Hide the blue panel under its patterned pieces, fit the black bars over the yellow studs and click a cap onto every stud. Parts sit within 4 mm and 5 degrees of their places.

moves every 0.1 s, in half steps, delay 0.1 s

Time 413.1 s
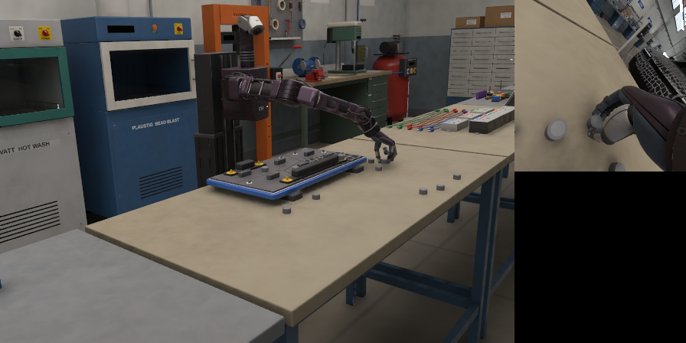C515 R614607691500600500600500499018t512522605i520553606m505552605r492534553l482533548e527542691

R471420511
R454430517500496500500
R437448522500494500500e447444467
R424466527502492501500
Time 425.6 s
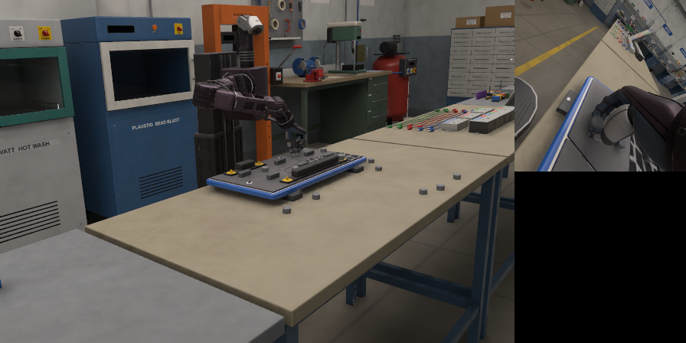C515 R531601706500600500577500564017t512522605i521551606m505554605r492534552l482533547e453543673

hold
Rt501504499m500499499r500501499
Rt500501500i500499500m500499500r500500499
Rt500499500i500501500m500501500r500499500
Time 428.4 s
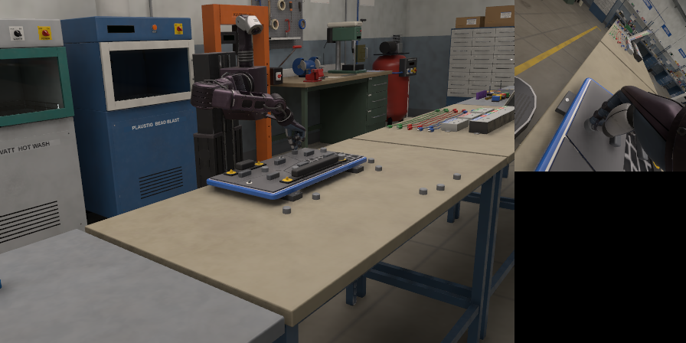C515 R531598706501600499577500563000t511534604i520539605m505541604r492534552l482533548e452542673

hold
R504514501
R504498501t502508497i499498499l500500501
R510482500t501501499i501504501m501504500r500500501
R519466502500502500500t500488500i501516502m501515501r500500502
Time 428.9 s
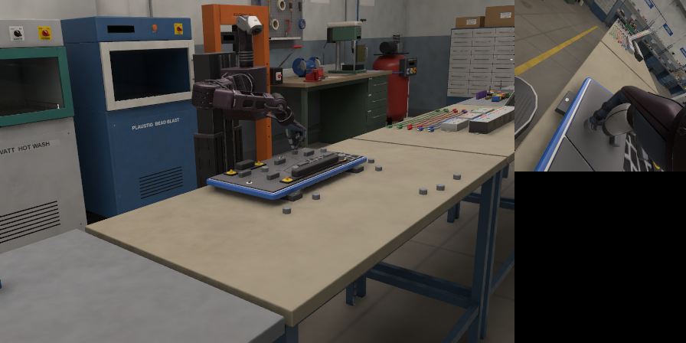C515 R531597706500600499577501564000t512535605i520539605m505541605r492534552l482533547e452543673

R536462503500506500500t501480500i501523501m500518501l500500501
R558470500500508500500t501480500i501521500m500519500r500500502l500500501e556470490
R587482499500512500500i499514499l500500501e583464488
R606490497500514500500t500495500m500506500l500500501e602462493
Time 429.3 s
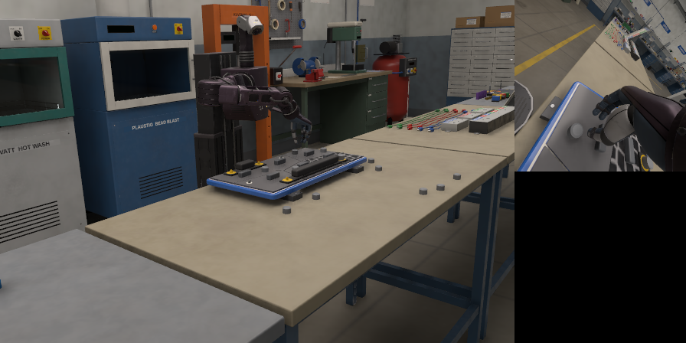C515 R538591705500600500579501561028t513519605i521559606m505559605r492534554l482533549e458539671

R616496497501516498500l500500501e607468499
R618498498500516497500
R615500498498516499500
R615504498498516499500
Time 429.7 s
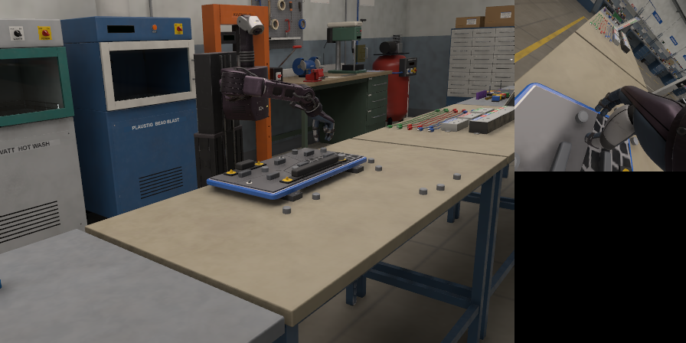C515 R563590704499600500586500551039t513514605i520565606m505565605r492534555l482533550e486532672

R616508497498518499500
R616512497500518497500e603504534
R615518498500516497500e598508540
R608524498498514499500
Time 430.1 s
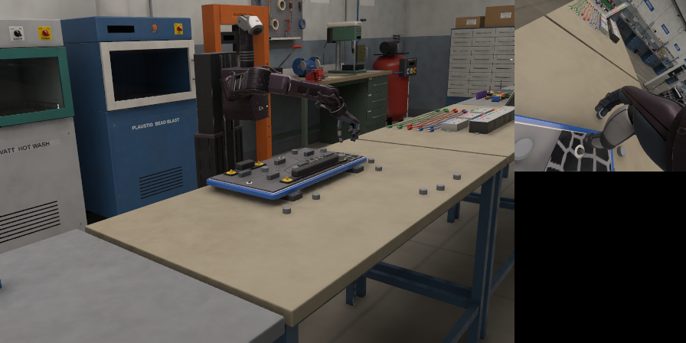C515 R584591703499600500591501542039t513514605i520565606m505565605r492534555l482533550e502532676

R588524498498512499500
R564520499500510497500
R533512500500506497500
R512504501
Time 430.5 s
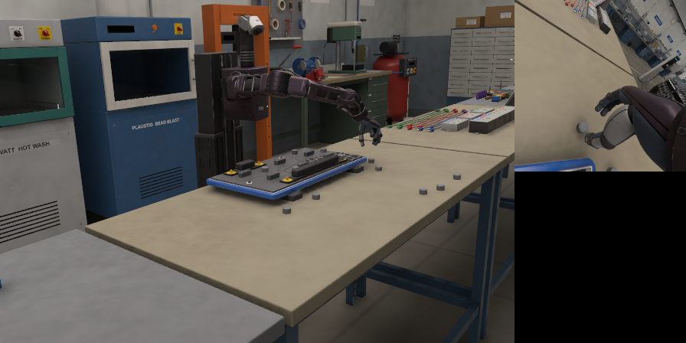C515 R603596703499600500594500535039t513514605i520565606m505565605r492534555l482533550e518536684

hold
hold
hold
hold
R499518502t500502500i500499500m500499500
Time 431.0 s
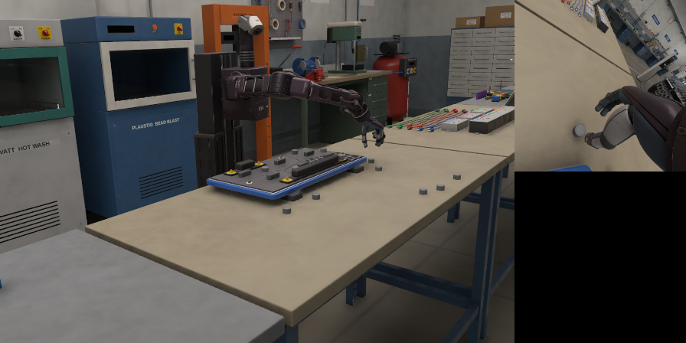C515 R604597702500600500594500534039t513514605i520565606m505565605r492534555l482533550e519537685

R499538502t500505499i500497499m500498499r500500499l500500499
R499556502t500501500i500499500m500499500r500500501l501500500
R499560502t500504500i500498500m500498500r499500500
R499550502t500499500m500499500r500500501l500500501e511522506
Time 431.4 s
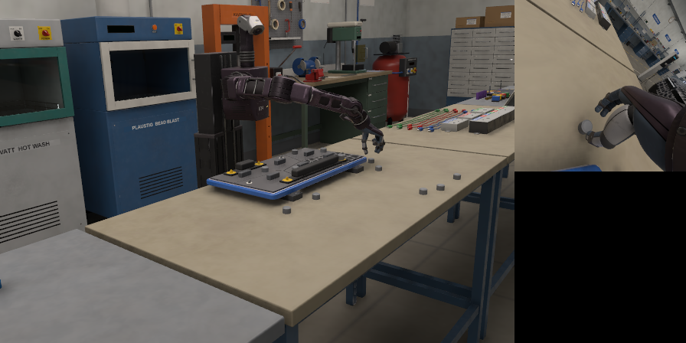C515 R604605702500600500594500534035t513516604i520564605m505564605r492534555l482533549e520541686

R499534502t500504500i500495500m500495500e506514505
R499518504t500504500i500495500m500495500
Ri500495500
Rt500504500i500495500m500495500
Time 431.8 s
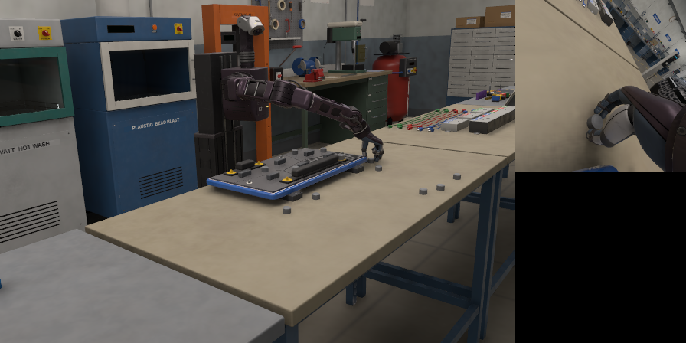C515 R604612702500600500594500534025t513521604i520558605m505558605r492534556l482533550e521545686

R499498502t499504500i500495500m500495500
Ri500495500m500495500
Rt500501500m500495500
Ri500498500m500499500
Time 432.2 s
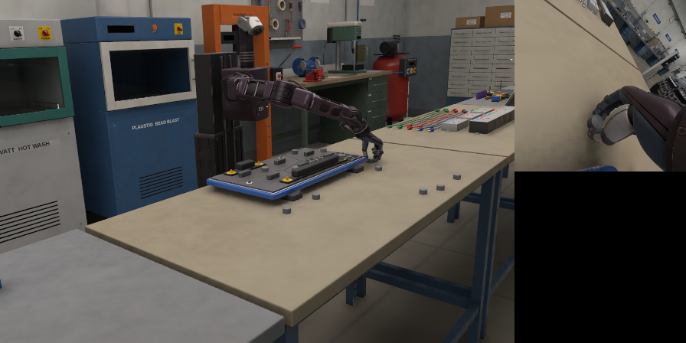C515 R604611702500600500594500534019t512522605i520554606m505554606r492534556l482533550e521545686

R500496503t501505499i500498499m500499499r500500499l500500499
R500484503m500500499r500500498l500500498
R499466502t500506499i500497499m500498499r500500497
R493442502l501500498
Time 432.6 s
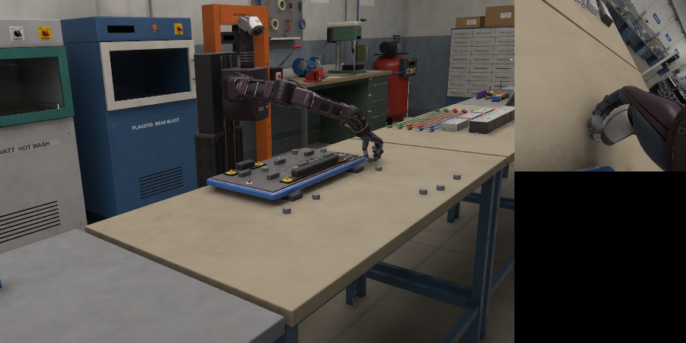C515 R604610702500600500594500533019t513523604i520554605m505554605r492534554l482533549e521544686

R486422502
R468418498
R448428495e448446472
R428450492
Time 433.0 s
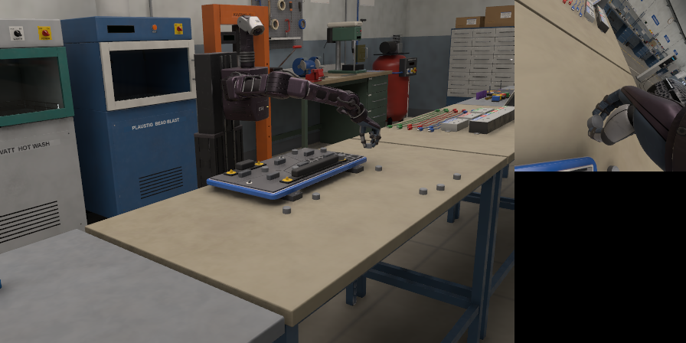C515 R598593701500600500594500533018t512523605i521554605m505554605r492534553l483533547e513534682

R411470491
R393488488
R381494486t502505499i499497499r499501499
R376498487e381498468
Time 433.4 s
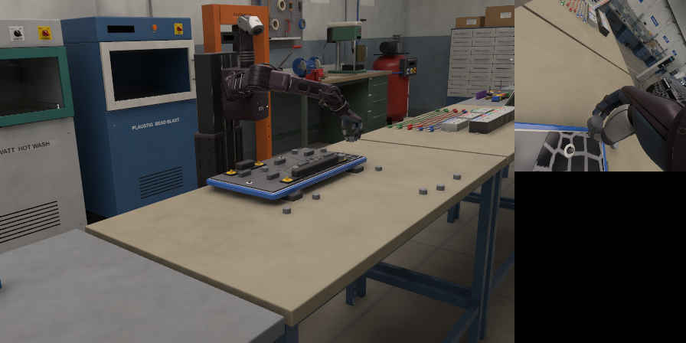C515 R578589699501600500594499533018t512523605i521554605m505554605r492534552l483533547e494530674

R373500487500500503500
R373502487
R374504486
R375504484
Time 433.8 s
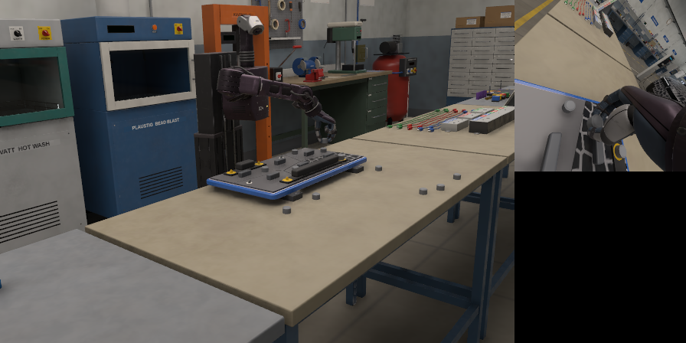C515 R556589696501600500594500533018t513523605i520554605m505553605r491534552l482533547e474531671

R374506486
R374506486
R381508486
R400510488
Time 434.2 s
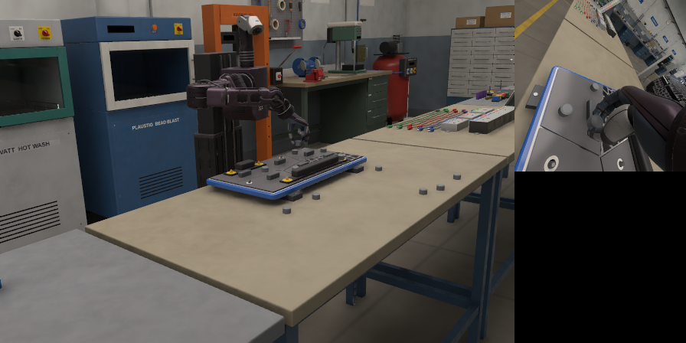C515 R530590693501600500594499533018t513523605i520554605m505553605r491534552l482533547e447543675

R425510492t500505499e426554546
R458506495
hold
hold
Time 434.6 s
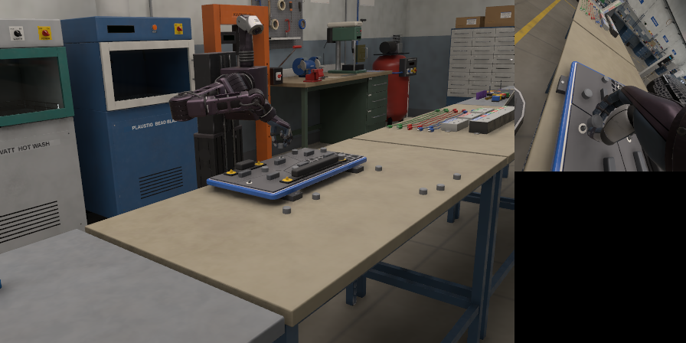C515 R517592691500600500594500533018t513523605i520554605m505553605r491534552l482533547e430554684

hold
hold
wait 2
R503502500
hold
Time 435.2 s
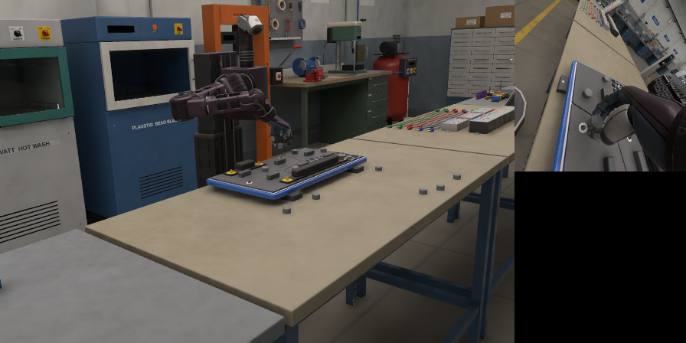C515 R517592691500600500594500533018t513523605i520554605m505553605r491534552l482533547e430553684

hold
hold
R503514502
R503530502
R503534502
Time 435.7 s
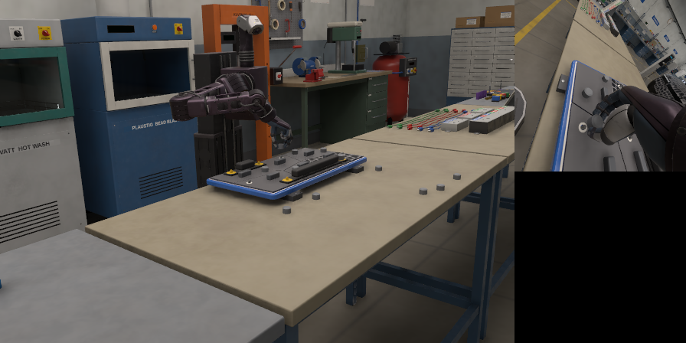C515 R517593691500600500594500533018t513523605i520554605m505553605r491534552l482533547e430553683

R500530503
R500526503
R502522501
R502512501
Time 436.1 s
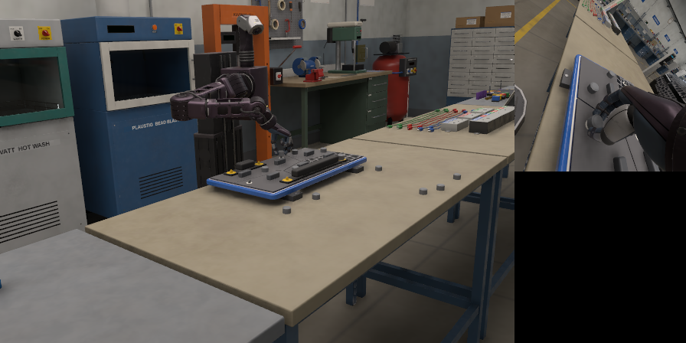C515 R517600691500600500594500533018t513523605i520554605m505553605r491534552l482533547e430553683

R502504501
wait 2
Rt500502500i500498500m500499500
Rt500499500i500500501m500499500
Rt500498500i500502500m500502500
Rt500496500i500504500m500505500
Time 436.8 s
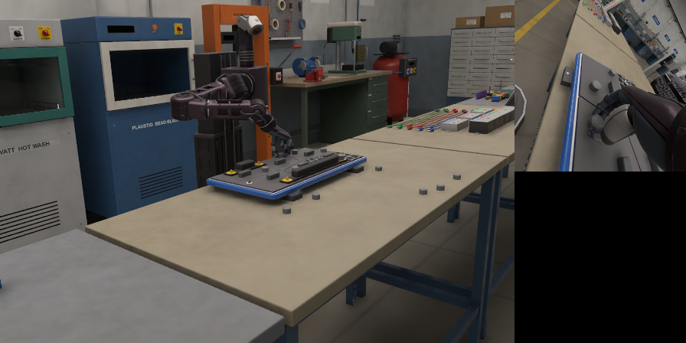C515 R517601691500600500594500533020t513522605i520555606m505554605r491534552l482533547e431553683

Rt500496500i500505499m500505500
Rt500498500m500504500r500500501l500500501
Rr500500502
Rm500502500r500499502
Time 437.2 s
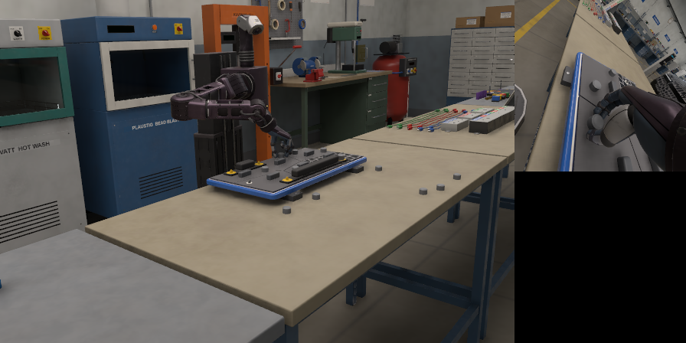C515 R517601691500600500594500533028t513519605i520559605m505559605r491534553l482533548e431553683

R502490501m500501500r500500502l500500501
R502472501l500500501
R500466503t500506500i499496500m500495500r500500502l500500502
R500476503
R500490503t500506500i500496500m500495500
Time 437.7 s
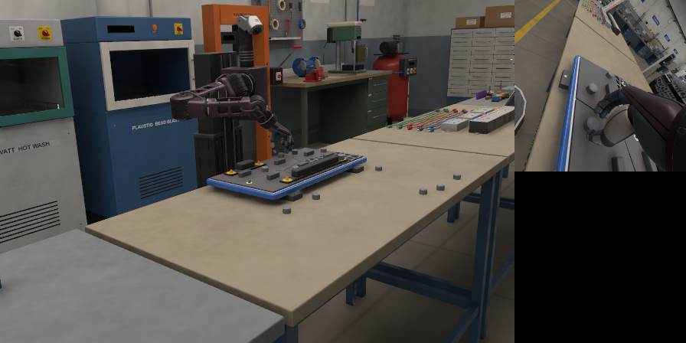C515 R517597691500600500594500533027t513520605i520559605m505559605r491534555l482533549e430553683

R502496501t500505500i500496500m500495500
Rt500505500i500496500m500495500
R502500501t500505500i500496500m500495500
R502502501t500505500i500495500m500495500
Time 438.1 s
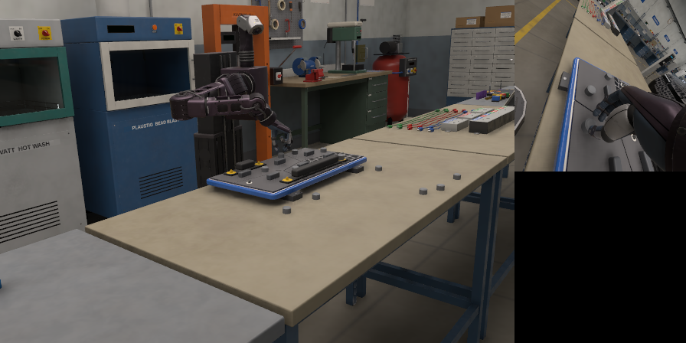C515 R517596691500600500594500533013t513527605i520553605m505552605r491534556l482533550e430553683

R502506501t500505500i500496500m500495500
R502506501t500505500i500495500m500495500
R502508501t500506500i500495500m500495500
R500512503i500495500m500496500
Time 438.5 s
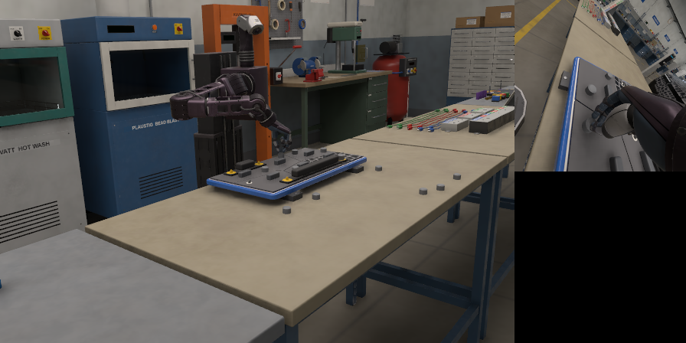C515 R517597691500600500594500533002t513533605i520548605m505546605r491534556l482533550e430553683

R500516503t500502500i500496500m500499500
R500522503t501511496i499495498m499495498r500500499l500500499
R500528500t501510496r500500498
R501532498l501500498
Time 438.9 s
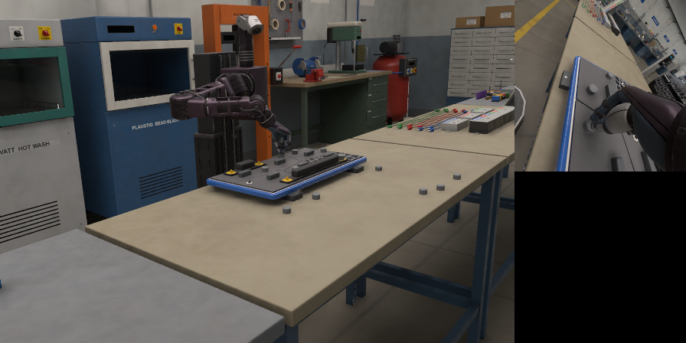C515 R517597691500600500594500533000t512535605i520544606m505543605r491534556l482533550e430552683

Rt501510497r500500498
Ri499496499
Rl500500499
hold
R501530498
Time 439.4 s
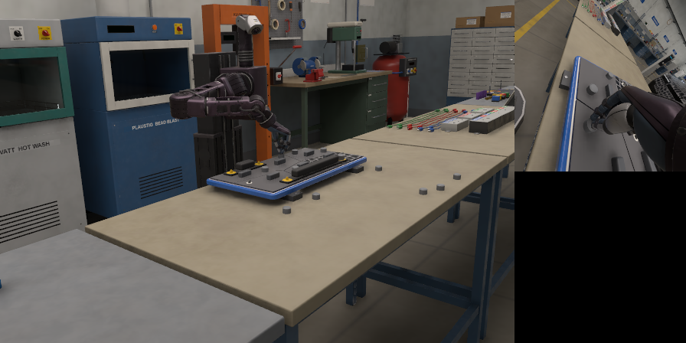C515 R517597692500600499594500533000t512536605i520544605m505542605r492534553l482533548e431552683

R501516498
R503498500t501509497
R508482499500502500500t501502499i500502500m501503500
R518466499t500487501i501513501m501514501r500500502l500500501
R541462496500504500500t500477500i501518501m501522501
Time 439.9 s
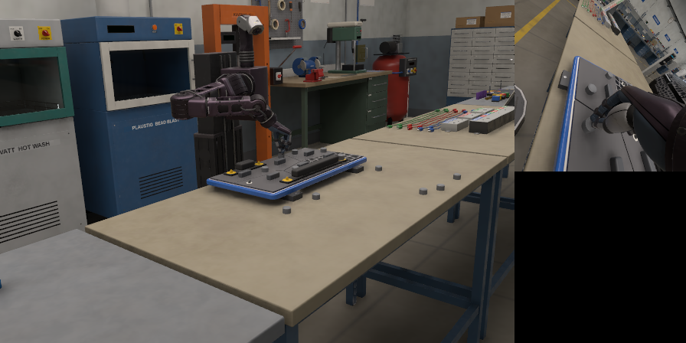C515 R518596691499600500594500533000t513537605i520544605m505543605r492534553l482533548e431552683

R570470488500508500500t499478500i500517500m500519500l500500501
R598484482500512500500i499511499r500500501l500500501
R616492478500514500500
R623498479498514499500
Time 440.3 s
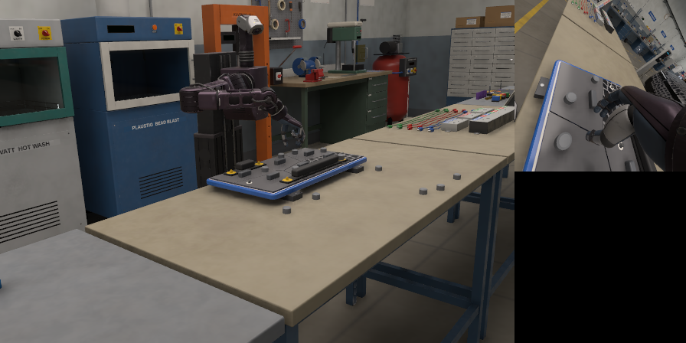C515 R533590688499600500596501527037t512515605i520564606m505564605r492534555l482533549e449541674

R623500479498514499500e621450478
R624500477498514499500l501500501e623454489
R622500476498514499500e620464499
R623502479500514497500e618478508
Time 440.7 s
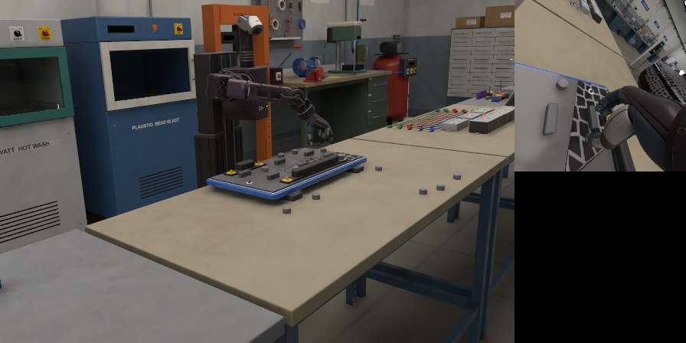C515 R555590683499600500598501519039t512513605i520565605m505565605r492534555l482533550e468534671

R623506479500516497500
R621510478498516499500
R618514478498514499500
R607516479498512499500
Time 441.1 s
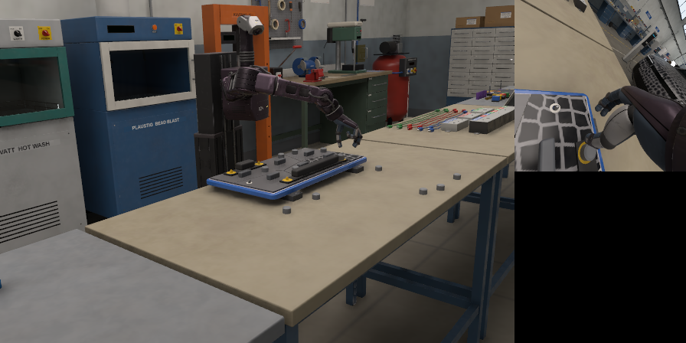C515 R583592678499600501600501507039t512513605i520565605m505565605r492534555l482533550e499532675

R593518481498512499500e593522540
R578522485498510499500
R563522488497508498500
R535514494
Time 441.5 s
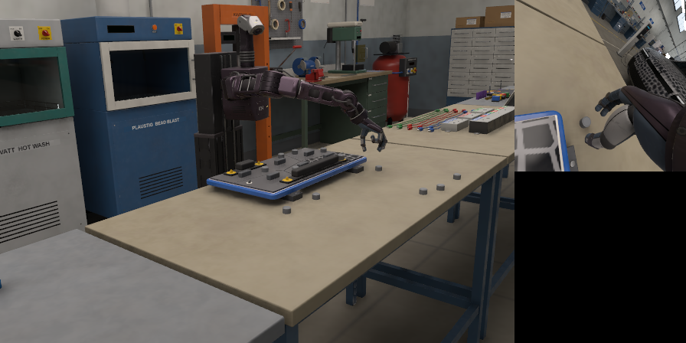C515 R600595675499600501600501501039t512513605i520565605m505565605r492534555l482533550e513536681

R511504499498502499500
hold
hold
hold
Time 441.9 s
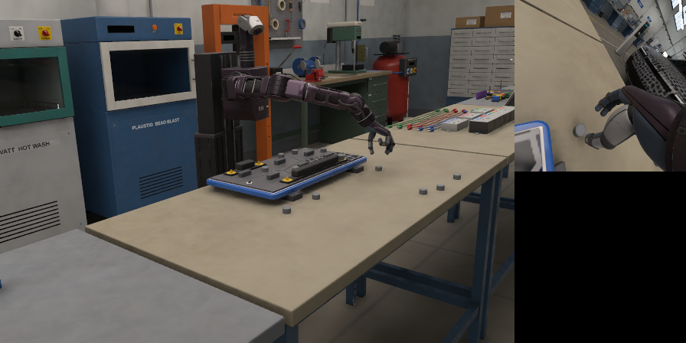C515 R605597674500600500600500499039t512513605i520565605m505565605r492534555l482533550e518539684

hold
hold
R497498500
hold
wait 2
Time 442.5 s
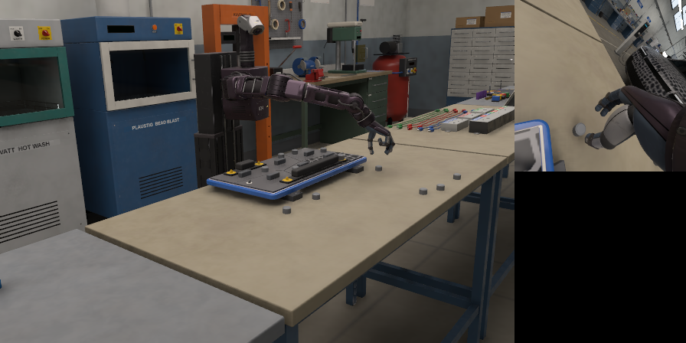C515 R604597673500600500600500499039t512513605i520565605m505565605r492534555l482533550e517539684

R499516504t501504500i500498500m500498500l500500499
R499536504t501505500r500500498l500500498
R499554504t500503500r500500499l500500499
R500556503t500500499r500500501l500500501
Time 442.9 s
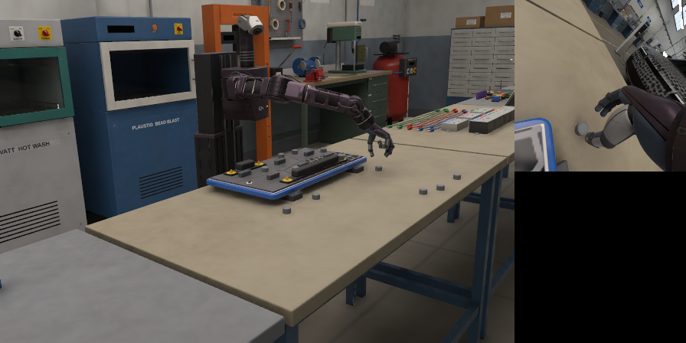C515 R604601674500600500600500499035t513516605i520564605m505564605r492534555l482533549e518541684

R500548503t500499500r500500501
R499534502l500500501
R498518503
hold
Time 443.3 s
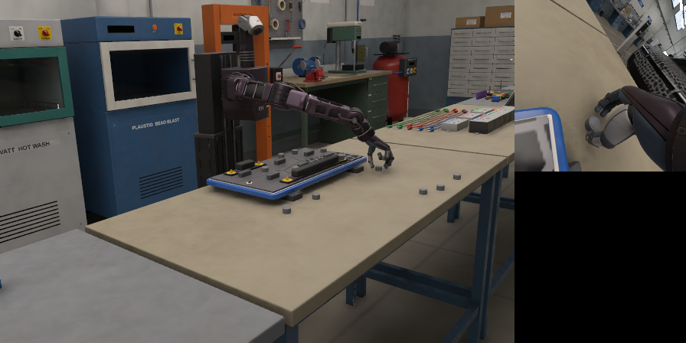C515 R605611674500600500600500499035t513516605i520563605m505563605r492534555l482533550e519548685

hold
Rt500505500i500495500m500495500
hold
Rt500505500i500495500m500495500
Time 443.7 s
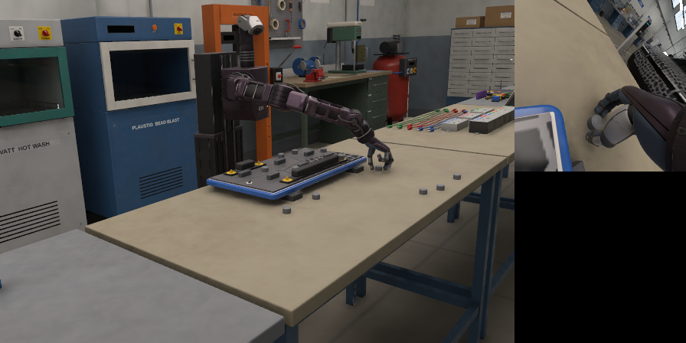C515 R604612674500600500600500499030t513518605i520561605m505561605r492534555l482533550e519548685

Rt500505500i500495500m500495500
Rt500505500i500495500m500495500
Rt500505500i500495500m500495500
Rt500500499i500494500
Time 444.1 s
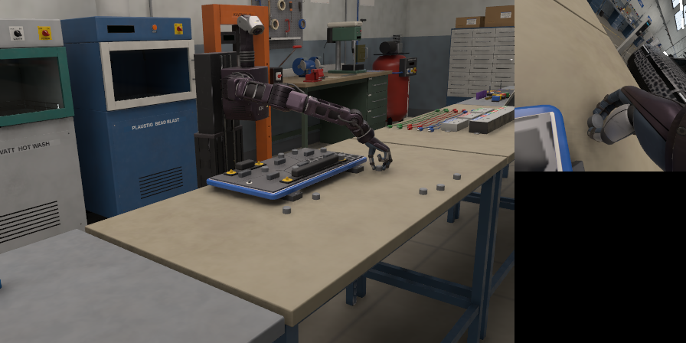C515 R604611674500600500600500499020t513523605i520555606m505555606r492534555l482533550e519548685

Rt500504499i499498499m500498499
R500496503t500506498r500500498l500500498
R500484503m500498499
R498466503i500498500r500500498
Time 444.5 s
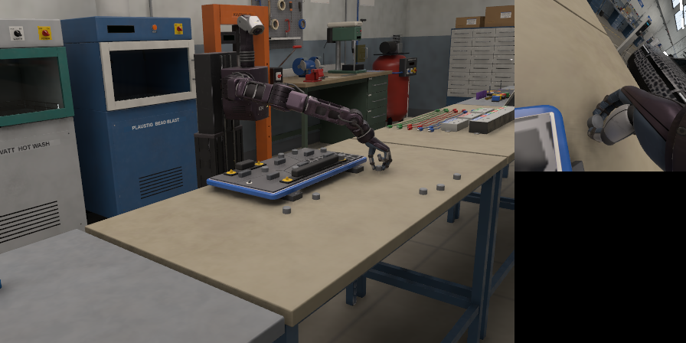C515 R605610674500600500600500499018t513523604i520555605m505554605r492534554l482533549e519547685

R493442502r500501498l501500498
R486422502500502500500e480442487
R468418498500506500500
R448428498500510500500
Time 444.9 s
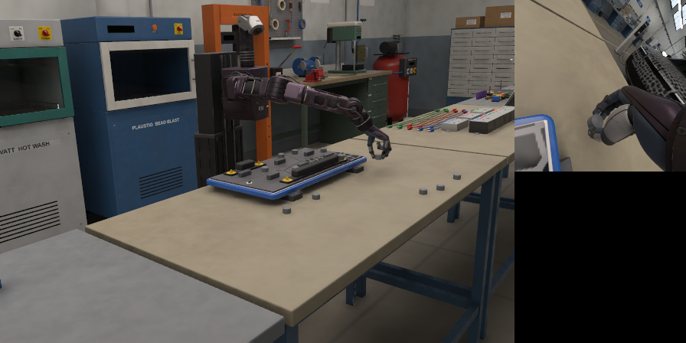C515 R603599673500600500600500498018t513524604i520554606m505554606r492534552l482533547e517541683

R427450496500514500500
R412470495500516500500
R398486494502518501500e399480464
R388494494502520501500e387500466
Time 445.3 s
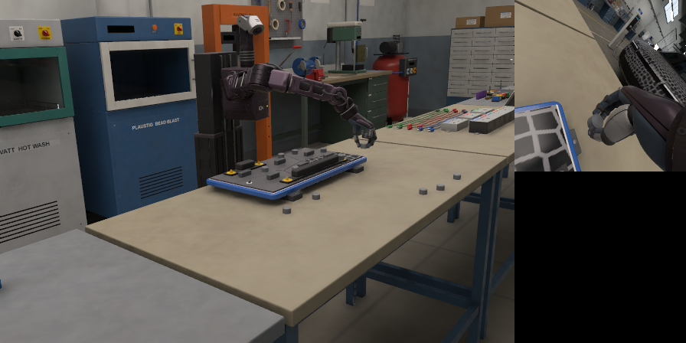C515 R585590672500600500599500486018t513524604i520554606m505554606r492534552l482533547e497528675

R379498492500522500500e379518470
R379498492500522500500e378526478
R381500491500522503500
R382500492500522503500
